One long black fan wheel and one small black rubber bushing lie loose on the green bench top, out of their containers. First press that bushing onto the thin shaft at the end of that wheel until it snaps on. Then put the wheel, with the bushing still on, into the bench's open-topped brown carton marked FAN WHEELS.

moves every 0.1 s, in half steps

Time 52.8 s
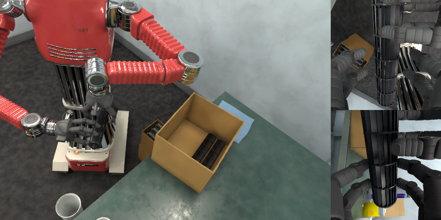C550 R463703375600500496500400499037t518469646i518523646m482523646r482470646e334701421 L465699393500600501400500506067t518544647i518461647m482461647r482539647e542645420

Ri501460479m501459478r501542481 L500530503t500497500i500497500m500497500r500503500
Ri501460479m501459478r501542481 L498518501t500498500e501504502
Ri501460479m501459478r501542481 L498508501i500499500
Ri501460479m501459478r501542481 L501500502
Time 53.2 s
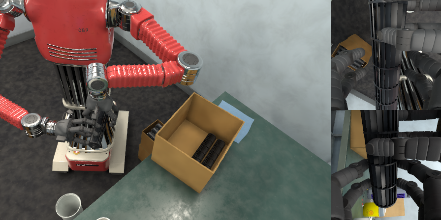C550 R463703375600500496500400499037t518469646i518523646m482523646r482470646e334701421 L465703393500600501400500506066t518541647i518459647m482459647r482541647e542646420

Ri501460479m501459478r501542481
Ri501460479m501459478r501542481 Lt500498500i500503500m500503500r500497500
Ri501460479m501459478r501542481 Lt500495500i500505500m500505500r500495500
Ri501460479m501459478r501542481 Lt500495500m500505500r500495500
Ri501460479m501459478r501542481 Lt500495500i500505500m500505500r500495500
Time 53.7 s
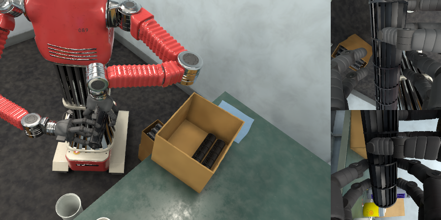C550 R463703375600500496500400499037t518469646i518523646m482523646r482470646e334701421 L465703393500600501400500506058t518537647i518463647m482463647r482537647e542646420

Ri501460479m501459478r501542481 Lt500495500i500505500m500505500r500495500
Ri501460479m501459478r501542481 Lt500495500i500505500m500505500r500495500
Ri501460479m501459478r501542481 Lt500495500i500505500m500505500r500495500
Ri501460479m501459478r501542481 Lt500495500i500505500m500505500r500495500
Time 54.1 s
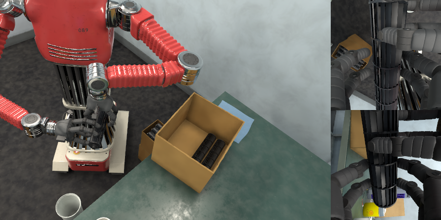C550 R463703375600500496500400499037t518469646i518523646m482523646r482470646e334701421 L465703393500600501400500506047t518531647i518468647m482468647r482532647e542646420

Ri501460479m501459478r501542481 Lt500495500i500505500m500505500r500495500
Ri501460479m501459478r501542481 Lt500500499i500505500m500505500r500499500
Ri501460479m501459478r501542481 Lt500501500i500501500m500505500r500501500
Ri501460479m501459478r501542481 Lt500490498i500512497m500512497r500487497
Ri501460479m501459478r501542481 Lt500477493i500528490m500526490r500469489
Ri501460479m501459478r501542481 Lt500467486i500541480m500539480r500456479
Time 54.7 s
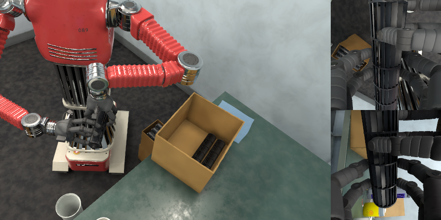C550 R463702375600500495500400499037t518470646i518523646m482523646r482470646e334701421 L465703393500600501400500506038t518528646i518474646m482474646r482528646e542646420

Ri501459478m501459478r501542481 Lt500468486i500541479m500541480r500457479
Ri501459478m501459477r501542480 Li500541479m500540480
Ri501460479m501459478r501542481
R498498501500498500500i501460479m501459478r501542481
Ri501460479m501459478r501542481
R498498501500500500500i501459478m501459478r502542481
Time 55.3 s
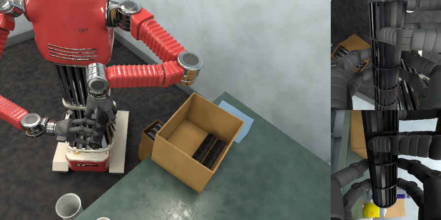C550 R463702375600500496500400499037t518470646i518523646m482523646r482470646e334701421 L465703393500600501400500506037t518527646i518474646m482474646r482527646e542646420

Ri501459478m501459478r502542481
Ri501459478m501459478r502542481
Rt500521494i501472488m501471488r501530490
Rt500505499i500493498m500493498r500508499
Rt500499500i500500501m500500501r500500501
Ri500499500m500500499r500499500
R501496502t500499500i500499500m500499500
R501496502i500500499m500500499r500500499
Rt500497500i500502499m500502500r500497500
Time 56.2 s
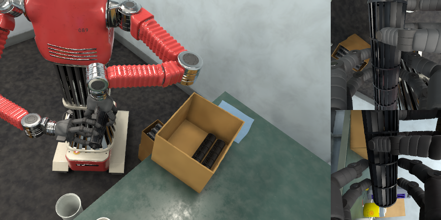C550 R463702375600500496500400499043t518467646i518526647m482526646r482468646e334701421 L465703393500600501400500506037t518527646i518474646m482474646r482527646e542646420

Rt500492500i500510499m500510500r500493500
Rt500489500i500517499m500517500r500489500
Rt500493500i500513500m500513500r500493500
Rt500498500m500507500r500497500
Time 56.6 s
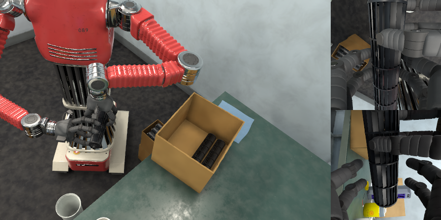C550 R463702375600500496500400499067t518457646i518540646m482541646r482459646e334701421 L465703393500600501400500506037t518527646i518474646m482474646r482527646e542646420

Rt500502500
R496496501 L501498502
R482496504t500501500 L506498501
R465498505 L514496502
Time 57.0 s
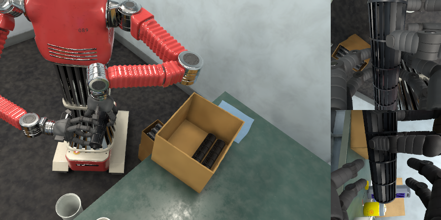C550 R461702376600500496500400499066t518459646i518541646m482541646r482459646e333701422 L466703393500600501400500506037t518527646i518474646m482474646r482527646e543646421

R444498503 L527492502500502500500
R430498505e446496525 L541486501500504500500
R425498506e443492528 L560476501500510500500
R424496507e446494532 L577464503500514500500
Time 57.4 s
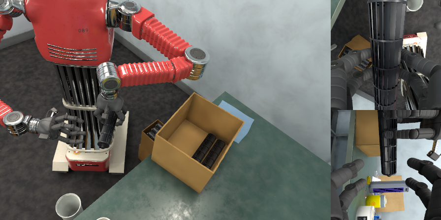C550 R445702376600500496500400499066t518459646i518541646m482541646r482459646e322699427 L477699393500600501401500511037t518527646i518474646m482474646r482527646e549645427

R423496505e449494535 L591454502500516500500
R430498505e456492532 L595450501500518500500
R445498505 L598450501500520500500
R465498505 L599448503499520498500
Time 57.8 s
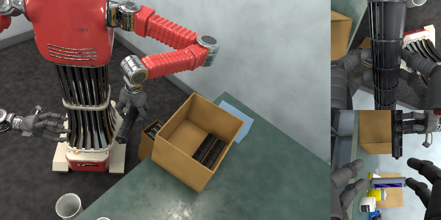C550 R432702377600500496500400499066t518459646i518541646m482541646r482459646e312698434 L498689393500600500403500525037t518527646i518474646m482474646r482527646e560640443

R484498502 L599450503499520498500
L597448500500520500500
L597450500502520499500
L599452503502520499500
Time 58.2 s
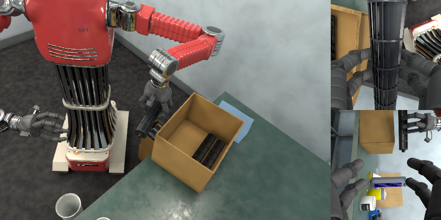C550 R431703377600500496500400499066t518459646i518541646m482541646r482459646e311698435 L516680393500600500407499537037t518527646i518474646m482474646r482527646e566638456

L601456502499518498500
L602466503499518498500
L604482502500516500500
L602498500500514500500
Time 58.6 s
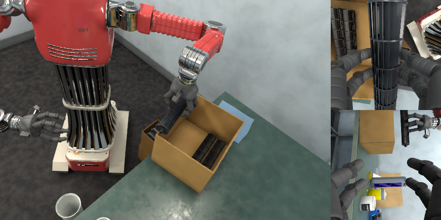C550 R431703377600500496500400499066t518459646i518541646m482541646r482459646e311698435 L542673393499600500414499550037t518527646i518474646m482474646r482527646e569637466

L598512501499512498500
L581524502499510498500
L555546502
L530570502500502497500
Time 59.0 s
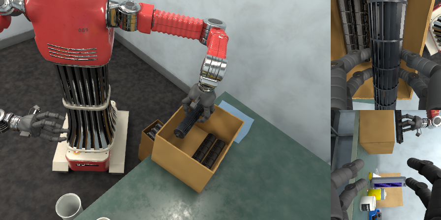C550 R431703377600500496500400499066t518459646i518541646m482541646r482459646e311698435 L557682393499600500417499555037t518527646i518474646m482474646r482527646e570638472

L511586501
L501590502
L501592502
L501590502
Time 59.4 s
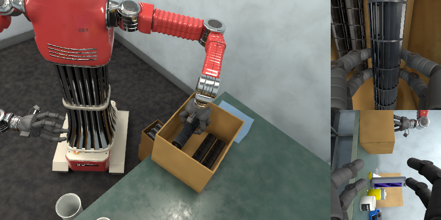C550 R431703377600500496500400499066t518459646i518541646m482541646r482459646e311698435 L558699393500600500417500556037t518527646i518474646m482474646r482527646e570641474

L498592501
L498588501
L498584501
L500572503498502501500e500506487
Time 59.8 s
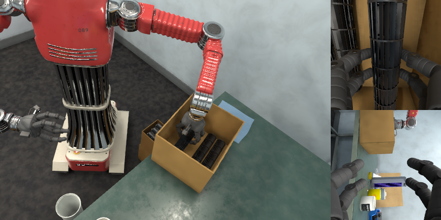C550 R431703377600500496500400499066t518459646i518541646m482541646r482459646e311698435 L558722393500600501417500556037t518527646i518474646m482474646r482527646e570644473

L501554502
R498496501 L500538500
L500532503
L501524502
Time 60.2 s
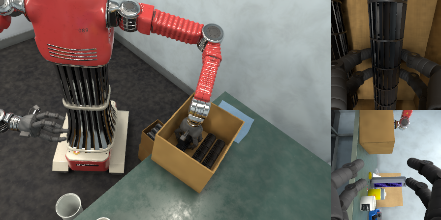C550 R431702377600500496500400499066t518459646i518541646m482541646r482459646e311698435 L558730393500600500417500556037t518527646i518474646m482474646r482527646e569645470

L498514501
L498508501
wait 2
Lt500473489i500538481m500537482r500462483
Lt500487496i500519494m500518494r500482495
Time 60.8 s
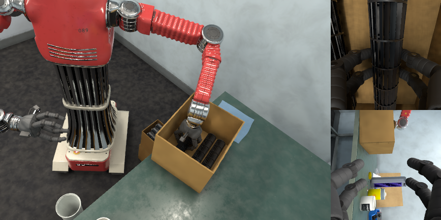C550 R430702377600500496500400499066t518459646i518541646m482541646r482459646e311698435 L558733393500600500417500556037t518527646i518474646m482474646r482527646e569646470

Lt500501500i500500501m500500501r500499500
Lr500501500
Li500500499m500500499
Lt500500499i500500499m500500499
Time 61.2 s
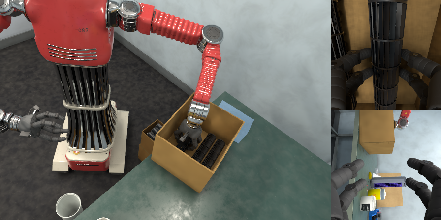C550 R431702377600500496500400499066t518459646i518541646m482541646r482459646e311698435 L558733393500600500417500556042t518529646i518471647m482472646r482530646e569646470

Lt500501500i500499499m500499499r500501500
Lt500505500i500494500m500494500r500505500
Lt500509500i500491500m500491500r500509500
Lt500507500i500493500r500507500
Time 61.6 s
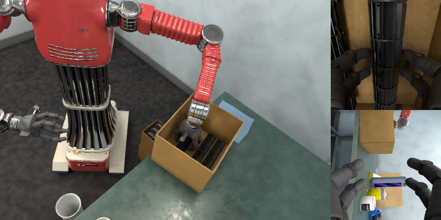C550 R431702377600500496500400499066t518459646i518541646m482541646r482459646e311698435 L558733393500600500417500556055t518536646i518465646m482465646r482535646e569646470

Lm500496500r500504500
Li500499500r500501500
hold
L498492501
L498484501
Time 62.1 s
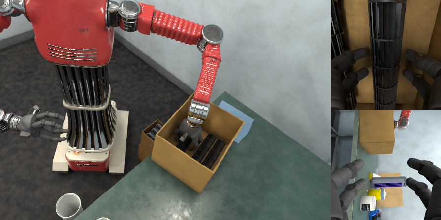C550 R431702377600500496500400499066t518459646i518541646m482541646r482459646e311698435 L558732393500600500417500556059t518537646i518463646m482463646r482537646e569646470

L500464500
L501444502
L501426502
L500410500
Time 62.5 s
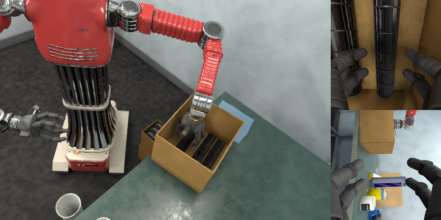C550 R431702377600500496500400499066t518459646i518541646m482541646r482459646e311698435 L558719393500600500417500556059t518537646i518463646m482463646r482537646e570644473

L500396500
L498390501
L501390502
L500390500
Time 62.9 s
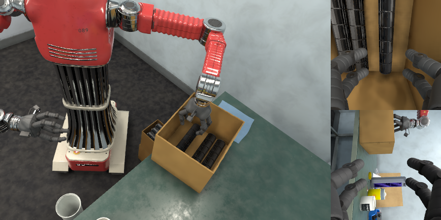C550 R431702377600500496500400499066t518459646i518541646m482541646r482459646e311698435 L558696393500600499417500556059t518538646i518463646m482463646r482537646e570640475

L500388500
L498386501
L495396507
L487404516
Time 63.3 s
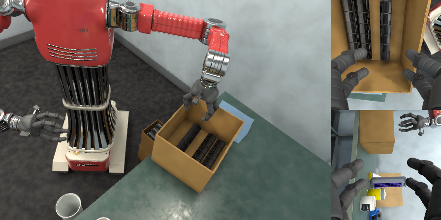C550 R431702377600500496500400499066t518459646i518541646m482541646r482459646e311698435 L557673394500600499417500556059t518538646i518463646m482463646r482537646e570638472

L476422531
L462438548
L462460548
L469476538
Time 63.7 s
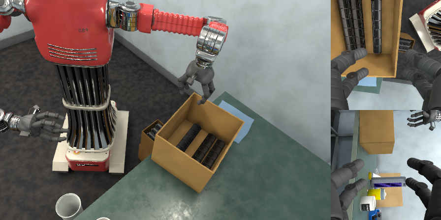C550 R430702377600500496500400499066t518459646i518541646m482541646r482459646e311698435 L550661403500600499417501556059t518538646i518463646m482463646r482537646e570636475

L482490522
hold
hold
hold
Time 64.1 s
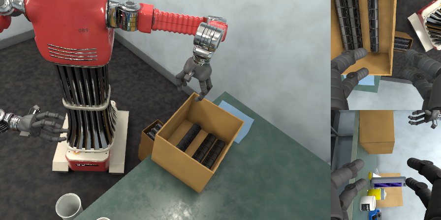C550 R431702377600500496500400499066t518459646i518541646m482541646r482459646e311698435 L548661405500600500417500556059t518538646i518463646m482463646r482537646e570636476

hold
hold
hold
L500498500
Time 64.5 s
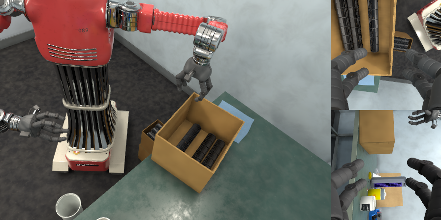C550 R431702377600500496500400499066t518459646i518541646m482541646r482459646e311698435 L548661405500600500417500556059t518538646i518463646m482463646r482537646e570636476

hold
hold
hold
hold
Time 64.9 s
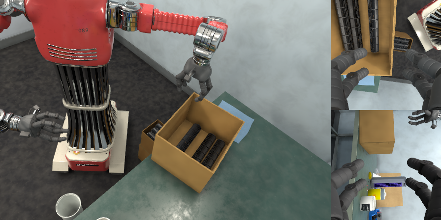C550 R431702377600500496500400499066t518459646i518541646m482541646r482459646e311698435 L548661405500600500417500556059t518538646i518463646m482463646r482537646e570636476

done
